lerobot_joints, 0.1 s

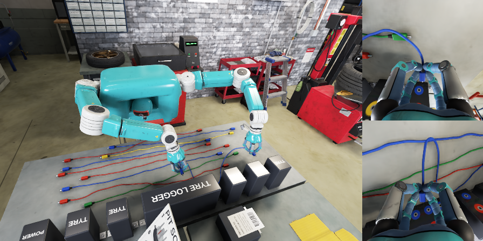R joints 100 16 -93 81 93 -55 50, 453 101 880, 15 27 -95, 78 55 28, 12, tips 0 -10 120, 8 0 119, 0 15 122, -16 0 123. L joints 68 91 -79 96 95 -64 -19, 458 514 879, 14 1 -99, -78 62 -10, 13, tips 0 11 120, 9 0 119, 0 -15 122, -16 0 122. Torso joints 401. Base. Camera 972 -126 1591, -74 30 -60, 34 94 6
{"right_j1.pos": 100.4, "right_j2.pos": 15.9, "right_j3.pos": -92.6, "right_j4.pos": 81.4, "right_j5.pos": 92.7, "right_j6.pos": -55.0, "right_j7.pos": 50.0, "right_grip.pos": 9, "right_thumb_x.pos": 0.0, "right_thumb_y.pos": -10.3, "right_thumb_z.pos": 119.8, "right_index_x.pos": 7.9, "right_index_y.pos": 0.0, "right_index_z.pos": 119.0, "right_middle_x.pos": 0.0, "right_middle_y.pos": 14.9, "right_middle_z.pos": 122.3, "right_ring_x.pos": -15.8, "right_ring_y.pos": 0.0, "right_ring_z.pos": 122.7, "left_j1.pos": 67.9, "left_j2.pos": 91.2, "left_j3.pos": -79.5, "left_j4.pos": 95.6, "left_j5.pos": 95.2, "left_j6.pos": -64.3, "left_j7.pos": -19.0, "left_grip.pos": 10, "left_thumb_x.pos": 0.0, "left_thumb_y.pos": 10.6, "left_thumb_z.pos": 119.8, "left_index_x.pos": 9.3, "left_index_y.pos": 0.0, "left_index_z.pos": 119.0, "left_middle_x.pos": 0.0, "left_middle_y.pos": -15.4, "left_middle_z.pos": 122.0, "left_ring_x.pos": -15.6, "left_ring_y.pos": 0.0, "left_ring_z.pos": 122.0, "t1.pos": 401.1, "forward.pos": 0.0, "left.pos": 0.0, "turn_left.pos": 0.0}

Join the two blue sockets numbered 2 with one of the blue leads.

{"right_j1.pos": 97.2, "right_j2.pos": 13.4, "right_j3.pos": -91.7, "right_j4.pos": 73.4, "right_j5.pos": 94.3, "right_j6.pos": -54.0, "right_j7.pos": 38.9, "right_grip.pos": 0, "right_thumb_x.pos": 0.0, "right_thumb_y.pos": -2.9, "right_thumb_z.pos": 115.6, "right_index_x.pos": -3.7, "right_index_y.pos": 0.0, "right_index_z.pos": 111.9, "right_middle_x.pos": 0.0, "right_middle_y.pos": -4.9, "right_middle_z.pos": 110.8, "right_ring_x.pos": 5.1, "right_ring_y.pos": 0.0, "right_ring_z.pos": 111.0, "left_j1.pos": 67.7, "left_j2.pos": 87.1, "left_j3.pos": -79.7, "left_j4.pos": 89.9, "left_j5.pos": 95.5, "left_j6.pos": -63.9, "left_j7.pos": -25.3, "left_grip.pos": 0, "left_thumb_x.pos": 0.0, "left_thumb_y.pos": 4.2, "left_thumb_z.pos": 116.0, "left_index_x.pos": -2.4, "left_index_y.pos": 0.0, "left_index_z.pos": 112.0, "left_middle_x.pos": 0.0, "left_middle_y.pos": 3.3, "left_middle_z.pos": 111.6, "left_ring_x.pos": 3.6, "left_ring_y.pos": 0.0, "left_ring_z.pos": 110.7, "t1.pos": 400.2, "forward.pos": 0.0, "left.pos": 0.0, "turn_left.pos": 0.0}
